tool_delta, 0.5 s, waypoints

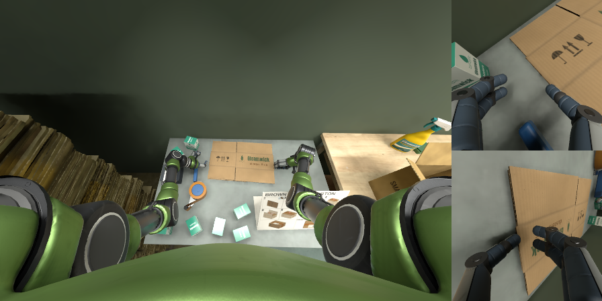R 349 937 412, -64 76 5, -76 -65 7, 18, tips 0 -18 145, 12 18 147, -12 16 146. L -165 931 476, 35 70 62, 70 25 -67, 60, tips 0 39 146, 12 -38 146, -12 -38 147. Base. Head 0 60. Camera 990, 0 87 50, 100 0 0

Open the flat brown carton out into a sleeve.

R499498530500500500501t500500500m500501500 L478514529500501500500t500500500i500501500m500500500 B500500500
